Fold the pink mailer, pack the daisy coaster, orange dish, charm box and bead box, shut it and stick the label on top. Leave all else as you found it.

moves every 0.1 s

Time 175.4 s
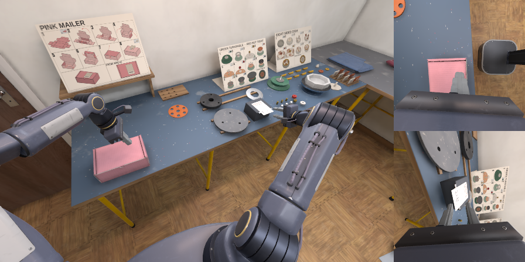C548 R611652423468549581483413546030e589576327 L431638360525597507528500404000e394565282 E480548

R508505493499498497500
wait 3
R499498499
hold
hold
R498497499
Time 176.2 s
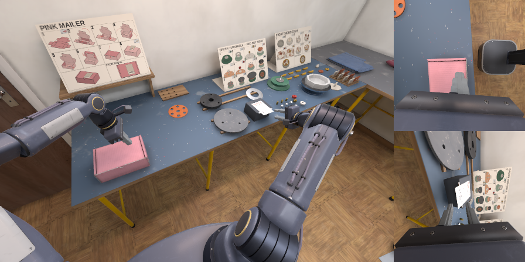C548 R612653423468550580482414547030e590577327 L431638360525597507528500404000e394565282 E480548

hold
hold
hold
R497507509501496500500
R495515520501493500500
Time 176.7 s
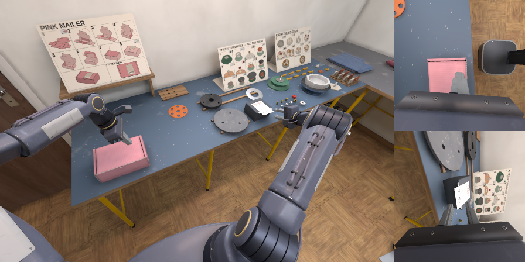C548 R611655426465550579480413546030e590579329 L431638360525597507528500404000e394565283 E480548

R492519524500494500500
R490514522
R490509517
R492507513
R495504508
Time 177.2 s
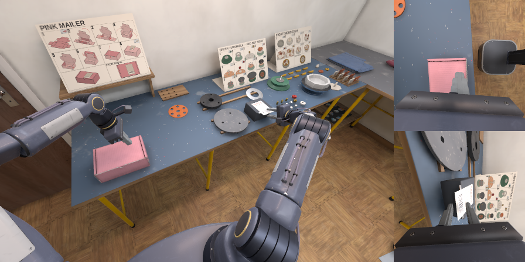C548 R607662435462550578478413545030e588593335 L431638360525597507528500404000e394565282 E480548

R497502505501500500484
R499497501
R499494499
R499493499
R499496499500500499478
